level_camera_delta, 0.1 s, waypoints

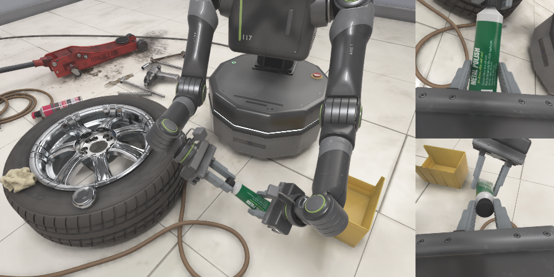R 30 561 429, 77 57 -28, -30 -6 -95, 28. L 106 618 399, -50 66 56, 51 -30 81, 44. Camera 868, -3 68 73, 100 4 0

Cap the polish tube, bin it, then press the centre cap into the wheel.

R499500500547534483496 L500499499501499500495
